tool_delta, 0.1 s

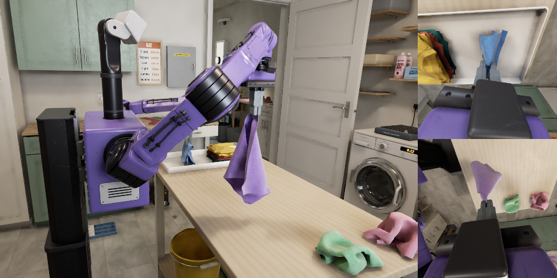R 145 127 874, -1 100 0, 92 1 40, 2. L -99 392 1469, 2 100 1, -98 2 -17, 10. Base. Camera 1357, 1 24 97, 100 -2 0

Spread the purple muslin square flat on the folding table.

R500500500500500500498 L517491477499501524495 B500500500
